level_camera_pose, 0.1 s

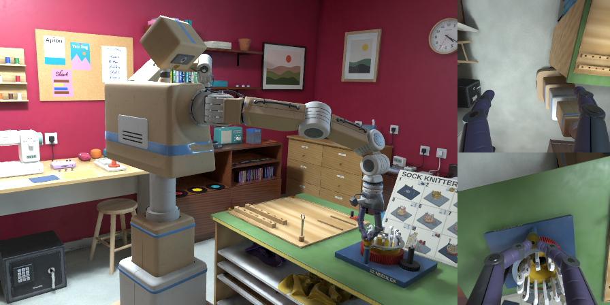R 463 482 1149, 0 100 0, -39 0 92, 5, tips 0 -11 147, 0 11 147. L -119 217 1885, 0 100 0, 71 0 -71, 126, tips 0 75 146, 0 -74 147. Base. Camera 1380, 0 19 98, 100 -2 0
R616621537500600500461500592005t500500500i500500500 L470554721500600500571500429126t500500500i500500500 B500500500

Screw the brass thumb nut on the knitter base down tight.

R616620537500600500421500561005
